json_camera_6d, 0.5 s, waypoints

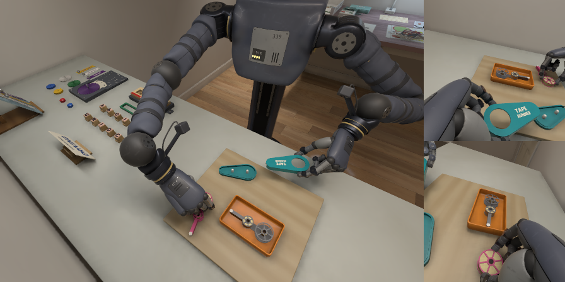R -20 155 541, 29 47 83, 66 53 -53, 22, tips 15 20 124, 15 71 126, 6 44 68, -10 40 60, -21 40 54. L 242 63 553, -68 41 61, 17 -73 67, 34, tips 15 -13 125, 15 -79 126, 6 -45 63, -10 -43 55, -22 -42 50. Base. Camera 535, -3 -67 -74
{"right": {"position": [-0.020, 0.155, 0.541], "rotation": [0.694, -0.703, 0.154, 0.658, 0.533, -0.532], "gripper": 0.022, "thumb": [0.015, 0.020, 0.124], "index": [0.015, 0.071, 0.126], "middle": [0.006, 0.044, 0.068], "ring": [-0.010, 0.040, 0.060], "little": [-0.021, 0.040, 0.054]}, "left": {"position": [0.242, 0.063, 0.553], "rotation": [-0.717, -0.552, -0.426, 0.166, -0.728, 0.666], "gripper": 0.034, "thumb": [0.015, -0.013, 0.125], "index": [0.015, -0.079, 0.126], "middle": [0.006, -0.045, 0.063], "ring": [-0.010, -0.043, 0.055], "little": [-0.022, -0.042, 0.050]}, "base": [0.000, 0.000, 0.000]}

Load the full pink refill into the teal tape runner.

{"right": {"position": [-0.007, 0.128, 0.526], "rotation": [0.785, -0.616, 0.073, 0.530, 0.605, -0.593], "gripper": 0.008, "thumb": [0.016, 0.034, 0.121], "index": [0.016, 0.056, 0.122], "middle": [0.006, 0.045, 0.063], "ring": [-0.011, 0.042, 0.057], "little": [-0.021, 0.041, 0.051]}, "left": {"position": [0.242, 0.063, 0.553], "rotation": [-0.717, -0.553, -0.426, 0.166, -0.728, 0.666], "gripper": 0.019, "thumb": [0.016, -0.028, 0.123], "index": [0.017, -0.063, 0.123], "middle": [0.006, -0.045, 0.063], "ring": [-0.010, -0.043, 0.055], "little": [-0.022, -0.042, 0.051]}, "base": [0.000, 0.000, 0.000]}
